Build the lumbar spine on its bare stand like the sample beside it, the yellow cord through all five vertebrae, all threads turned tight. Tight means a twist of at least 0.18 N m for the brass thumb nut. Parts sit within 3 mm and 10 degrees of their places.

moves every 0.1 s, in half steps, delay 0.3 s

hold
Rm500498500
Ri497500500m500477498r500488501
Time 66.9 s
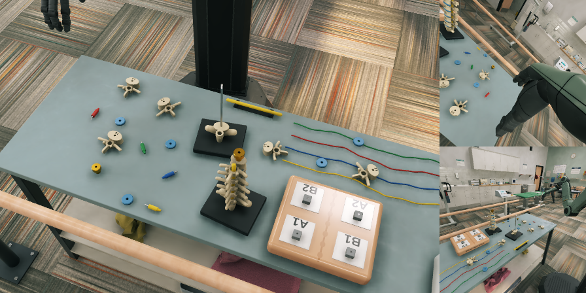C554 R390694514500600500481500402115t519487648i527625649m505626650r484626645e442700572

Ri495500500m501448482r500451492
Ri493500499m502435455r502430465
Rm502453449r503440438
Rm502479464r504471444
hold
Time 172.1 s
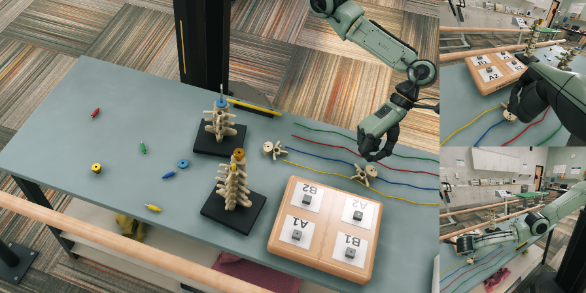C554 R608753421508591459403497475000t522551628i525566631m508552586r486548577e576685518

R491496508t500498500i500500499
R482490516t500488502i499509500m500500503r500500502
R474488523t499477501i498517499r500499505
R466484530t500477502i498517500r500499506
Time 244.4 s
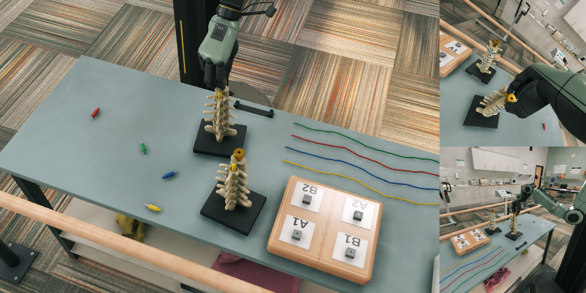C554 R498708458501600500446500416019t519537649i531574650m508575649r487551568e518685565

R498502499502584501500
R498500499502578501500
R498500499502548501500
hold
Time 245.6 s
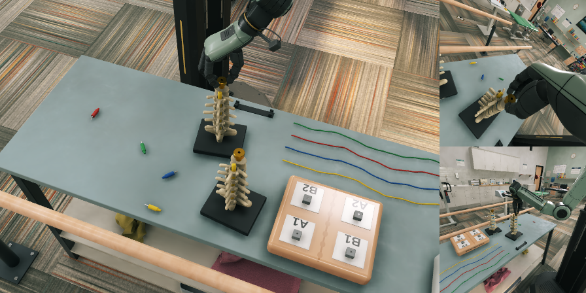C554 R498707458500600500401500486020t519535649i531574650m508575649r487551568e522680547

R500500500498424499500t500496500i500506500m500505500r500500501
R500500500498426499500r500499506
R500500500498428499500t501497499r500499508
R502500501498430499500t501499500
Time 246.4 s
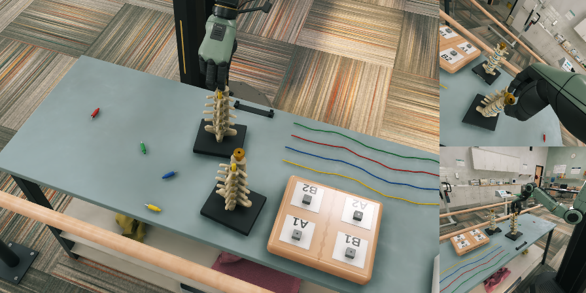C554 R498707458500600501471501404032t519530648i531582650m508581649r487549575e517685565

R500500500501426498500
R500500500501424498500
R500500500501420498500
R500500500501414498500
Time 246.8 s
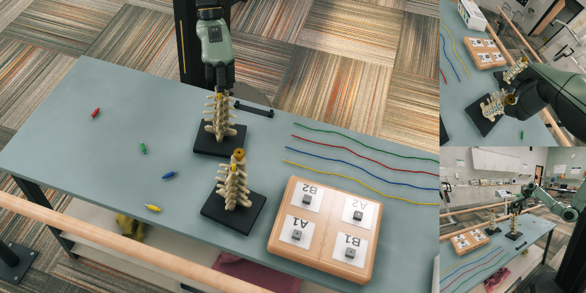C554 R498707458499600500524500403032t519530649i531582650m508581649r487548579e512684561

R500500500501412498500
R498500499501428498500
R500502500501450498500
R502502501503474500500
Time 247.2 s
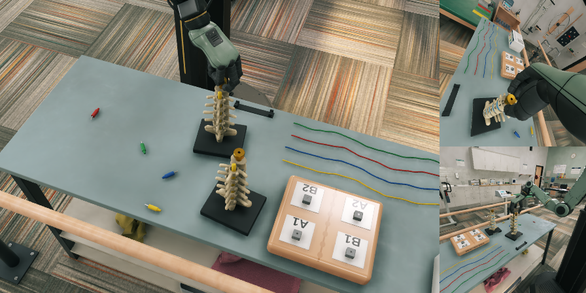C554 R498707458499600500575501434032t519530649i531582650m508581649r487549580e505679548

hold
R500498503501500498500
hold
hold
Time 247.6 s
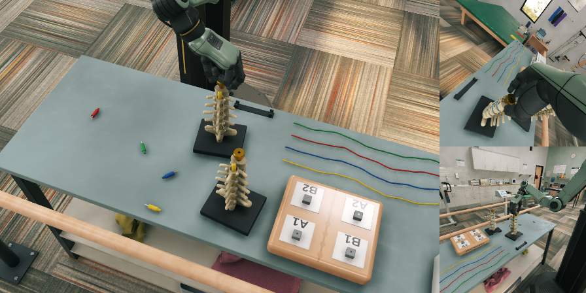C554 R498708458500600500595500469032t519530649i531582650m508581649r487549580e501674538

hold
hold
R500500500t500503500i500497500m500498500
Rt500506500i500495500m500496500
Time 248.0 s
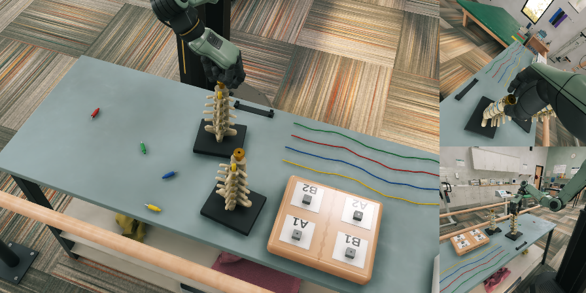C554 R498707458500600500595500469032t519530649i531582650m508581649r487549580e500674538

Ri500495500
Rt500505500i500495500m500496500
Rt500499500i500495500m500496500
Ri500498500m500496500
Ri500500499m500496500
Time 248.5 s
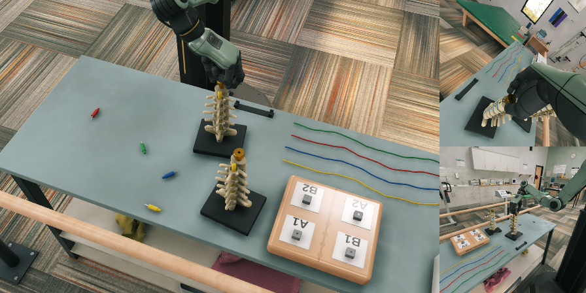C554 R498708458500600500595500469024t519534649i531577650m508578649r487549580e500674538

Rt501506499i500498499m500500499
Rt501511498i499496499m500499499r500500497
Rt501510498r500500496
R500500500500506500500i499495499m500498499
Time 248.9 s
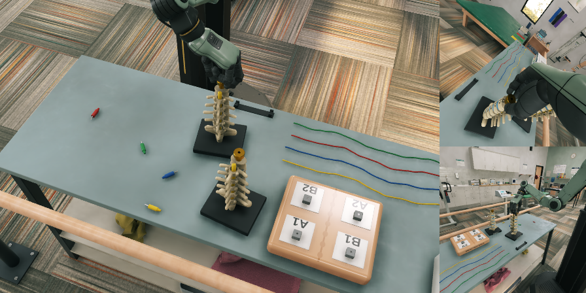C554 R498708458500600500595500469022t519533649i531575650m508574650r487549580e500674538

R503502500500520500500t501508498m500497499r500500497
R502502501499538502500r500500497
R500502500499562502500t501509498r500500497
R500502500500580500500t502510498i499495499m500497499r500500497
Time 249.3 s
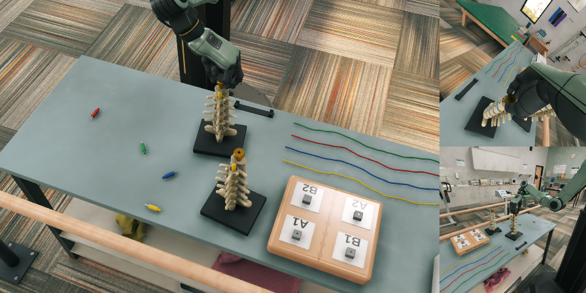C554 R498708458500600501594500467020t519536649i531575650m508575649r487549576e500674538

R500502500500586500500t502511497i499494498m500496498r500501497
R501502498499584502500t502512497r500501497
R501502498499580502500r500501497
R500502500499576502500m500496499r500501497
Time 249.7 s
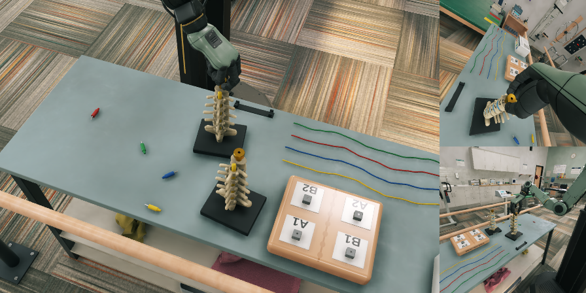C554 R498708458500600501572500430020t519536649i531574650m508575649r487549573e505680549

R500502500499572502500
R500502500499570502500
R500502500499568502500r500501499
R500502500502568501500
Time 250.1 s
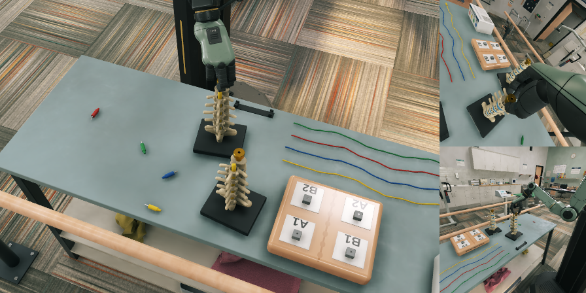C554 R498708458500600501518501402019t519536649i531574650m508574649r487550569e513684562

R500502500502568501500
R500502500500568500500
R498502499500570500500
R498502499502574501500
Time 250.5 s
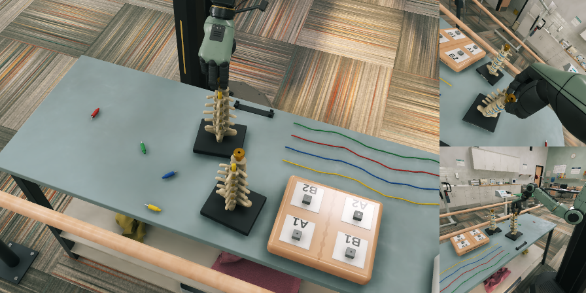C554 R498708458500600501466501406019t519536649i531574650m508575649r487551567e517685566

R500502500502578501500
R498502499502582501500
R498502499502584501500
R498500499502572501500
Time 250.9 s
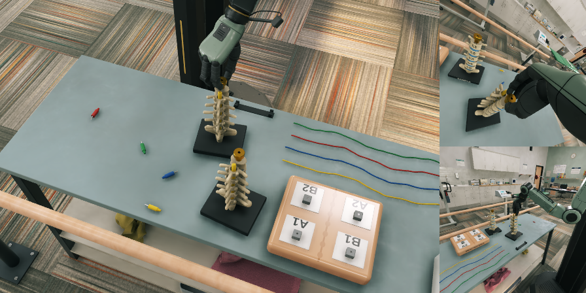C554 R498708458500600500422500437019t519536649i531574650m508574649r487551567e519684560

R498500499502540501500
hold
hold
R497498500501484498500t502510498m500497499
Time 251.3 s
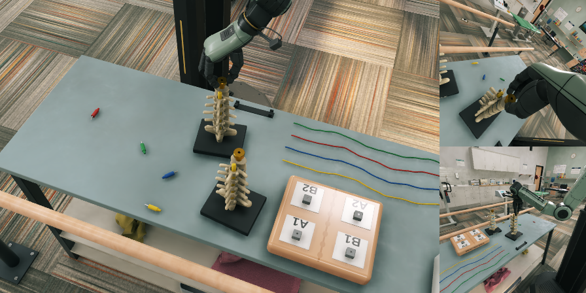C554 R498708458500600500400500491019t519536649i531574650m508574649r487551567e522679546

R497496500501468498500t501504499i500498499m500499499
R497496500500444497500t499500500i500500499m500501500
R500498500498424499500t499500500i500501500
R499498502498418499500t499500499m500502500
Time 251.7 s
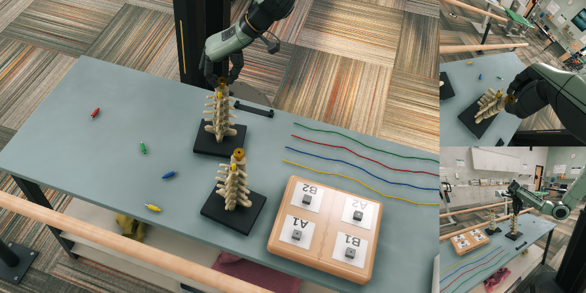C554 R498708458499600501400499493019t519536649i531574650m508574649r487551567e522679545

R499498502498420499500t499499499i500502500
R500498500498422499500t499498500i500502500m500503500
R501500498498426499500t500495500i500505500m500505500r500499502
R501500498498428499500t500497500r500499506
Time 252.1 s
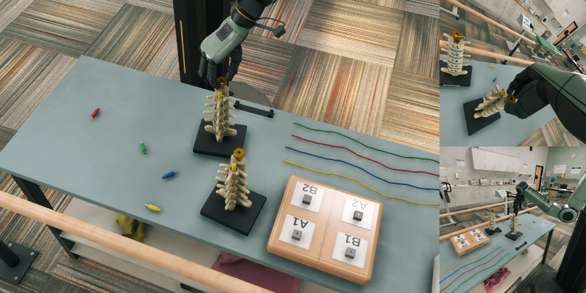C554 R498707458500600501416501446022t519534649i531576650m508575649r487551567e520683557

R500500500498430499500r500497508
R500498500498430499500t501500500m500501501r500498508
R500498500498432499500r500499506
R498498499498430499500r500500504
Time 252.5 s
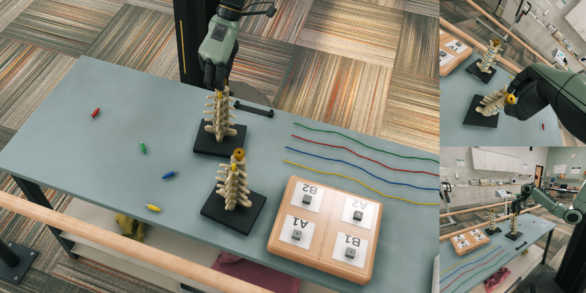C554 R498707458500600502458501409031t519530649i531580650m508580649r487550569e517685565

R498500499498428499500
R500500500500426497500t500501500
R500498500501422498500r500500501
R498498499501420498500
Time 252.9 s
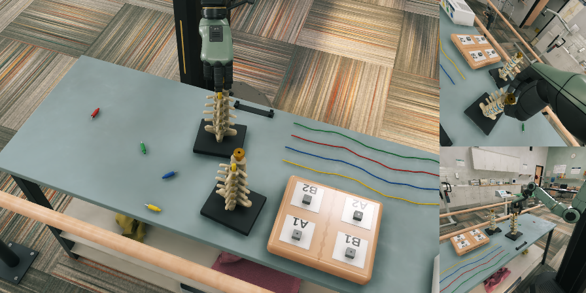C554 R498707458499600501510501400032t519530649i531581650m508581650r487548578e514684563

R498500499501416498500
R500500500501414498500
R500500500501428498500
R500500500501450498500
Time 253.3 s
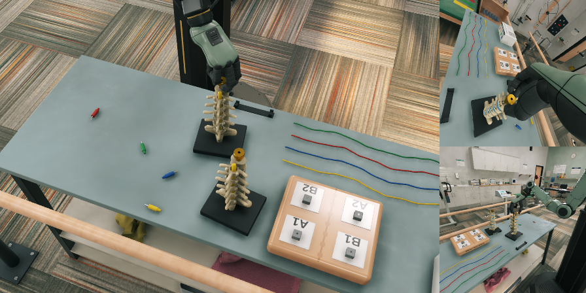C554 R498707458499600501563501423031t520531649i531581650m508581650r487548580e507681552

R500500500501474498500
hold
hold
R500500500500500500500
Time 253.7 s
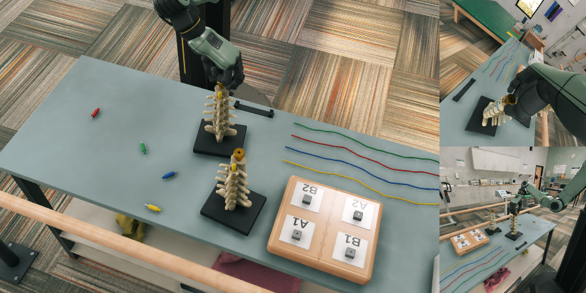C554 R498708458500600500594501465031t520531649i531581650m508581650r487548580e501675539

hold
Rt500501500m500498500
Rt500504500i500496500m500495500
Rt500505500m500494500
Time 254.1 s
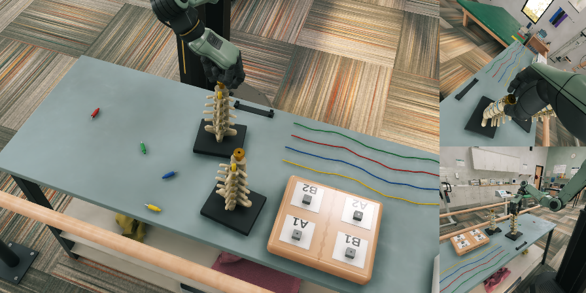C554 R498708458500600501595500469031t520531649i531581650m508581650r487548580e500674538

Ri500496500m500494500
Rt500504500i500496500m500494500
Rt500499500i500496500m500499499
Ri500496500m500500499
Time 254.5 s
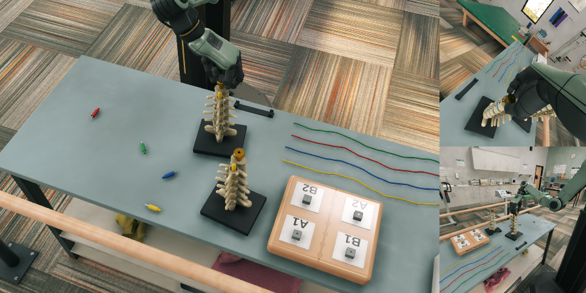C554 R498708458500600501595500469023t520535649i531577650m508576650r487548580e500674538

Rt500502500i499500500m500497499
Rt500507499i499499500m500495499r500500499
Rt500510498i499497499m500493498r500500496
hold
R500502500500512500500i499496499r500500496
R500502500500530500500r500500497
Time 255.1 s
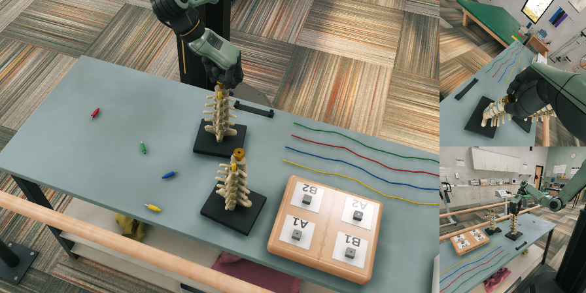C554 R498708458500600501595500469020t520535649i531575650m508574650r487548580e500674538

R500502503500552500500t501509498m499494498r500500497
R500502503499574502500t501510498i499495499m499493498r500500497
R500502500499584502500t501511497i499495498r500501497
R500502500500584500500t501512497m500492497r500501497
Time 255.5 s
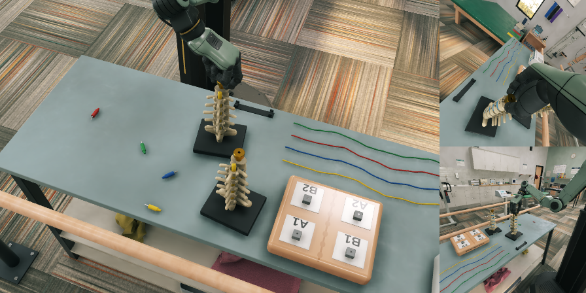C554 R498708458500600501591500459019t520536649i531574650m509574650r487548575e501675541

R500502500500580500500m500493497r500501497
R500502500499578502500r500501497
R502502501499576502500
R502502501499572502500
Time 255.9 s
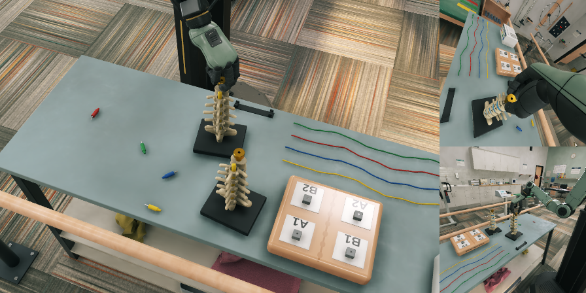C554 R498708458500600501553501415018t519536649i530574650m508573650r487549571e508682554

R500502500500570503500r500502499
R500502500500568503500
R500502500499566502500
R500502500500566500500
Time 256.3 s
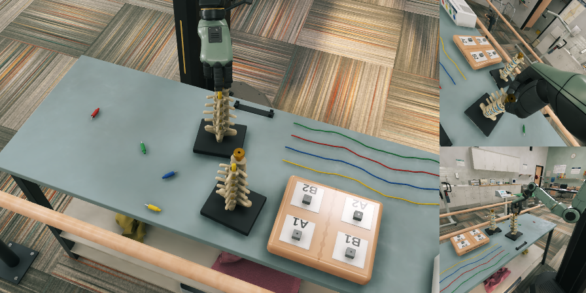C554 R498708458500600500498500400018t519536649i530574649m508573650r487550568e515684564

R500502500500570500500
R500502500502572501500
R500502500502576501500
R500502500500580500500
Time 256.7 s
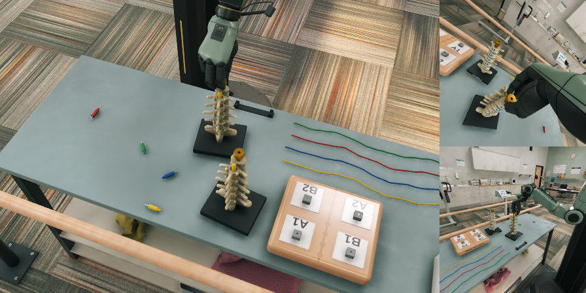C554 R498708458500600500449500414018t519536649i530574649m508573650r487552567e518685565

R500502500500584500500
R500500500502584501500
R500500500502556501500
R500500500502520501500
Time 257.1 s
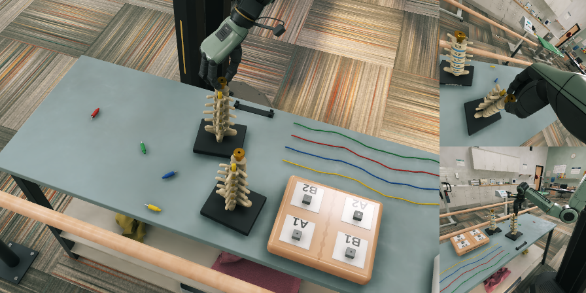C554 R498708458500600500410500456018t519536649i530574649m508573650r487552567e520683555

hold
R499500502500500500500t501508498i500497500m500494498
Rt500509498
Rt500508498m500495498
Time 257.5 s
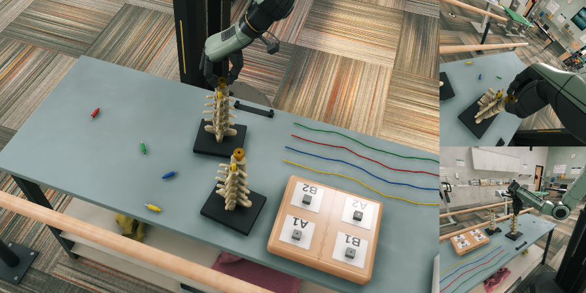C554 R498708458499600500400499497018t519536649i530574649m508573650r487552567e523679545

R498498499501488498500t500504499i499499499m500498499
R498496499501474498500t500501500i500500499m500500499
R498496499500450500500t500499500i500501500m500501500
R498496499498426499500i500501500
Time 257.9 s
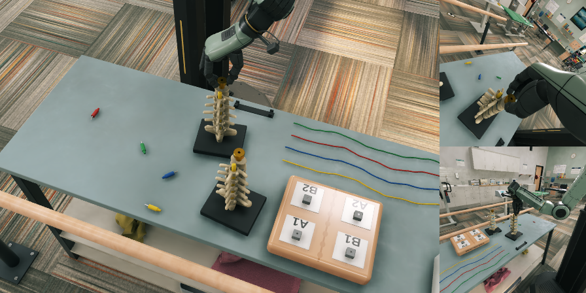C554 R498708458499600500400499497018t520536649i531574650m508573650r487552567e523679544

R500498500498418499500i500502500m500501500
R500498500498420499500t500499500i500503500m500502500
R499500502498424499500t499496499i500506500m500507499r500499502
R500500500498428499500t499495499r500497507
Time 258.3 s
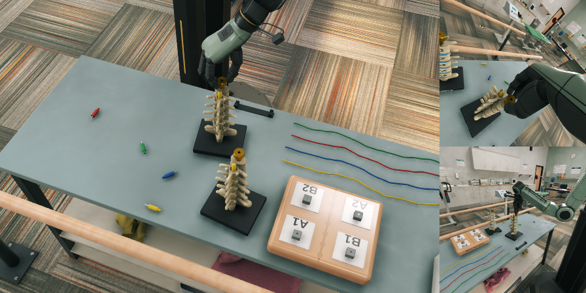C554 R498707458500600501408501461022t520534649i531575650m508575650r487552567e521682553

R500500500498430499500t499497499r500497508
R500500500498432499500t499500500r500498508
R500500500498432499500t500501500r500499506
R500500500498432499500t500501500
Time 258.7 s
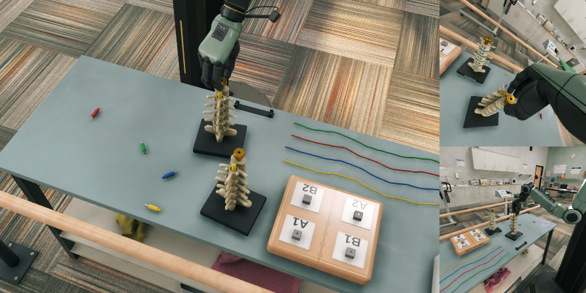C554 R498707458500600501445501417031t520530649i531580650m508580650r487551570e518684563

R500500500500430497500r500500502
R498500499501428498500r500500501
R497500500500426500500
R500500500501424498500
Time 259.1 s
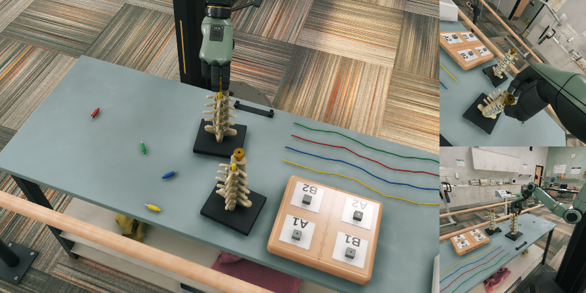C554 R498707458499600500494500400032t519530648i531581650m508582649r487548579e515684564

R500500500501420498500
R498500499501414498500
R500500500501410498500
R500500500501422498500
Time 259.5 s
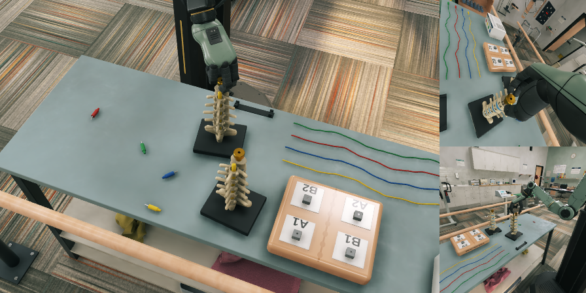C554 R498707458499600500549501413032t519530648i531581650m508582649r487548579e509682556

R500502500503444500500
R500502500503468500500
R502500501501488498500
hold
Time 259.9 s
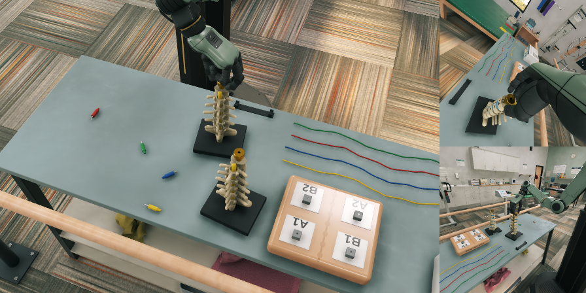C554 R498707458500600499591500458032t519530648i531581650m508582649r487548580e501676541

R499500502
hold
hold
hold
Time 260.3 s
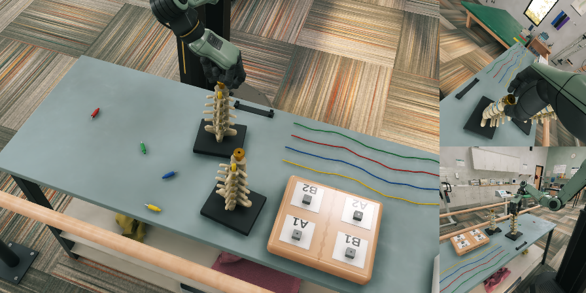C554 R498708458500600500596500472032t519530648i531581650m508582649r487548580e500674537

R500502500
hold
hold
hold
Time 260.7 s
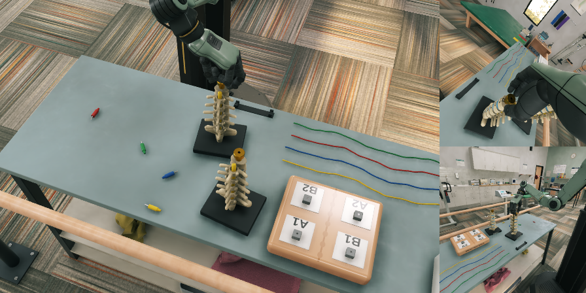C554 R498708458500600500596500472032t519530648i531581650m508582649r487548580e500674537

Rt500503500i500498500m500497500
Rt500504500i500496500m500496500
Rm500496500
Rt500504500i500496500m500496500
Ri500496500m500496500
Rt500503500i500496500m500496500
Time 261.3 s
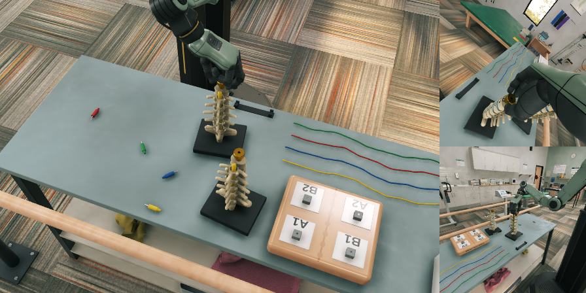C554 R498708458500600500596500472027t519533648i531579650m508579649r487548580e500674537

Rt500498500i500498500m500501500
Rt501503499m500499499
Rt501508498i499498499m500497499r500500497
Rt501511498i499497499m500496499r500500496
R499500502500508500500t501507499
R502502501500522500500t500507499r500500496
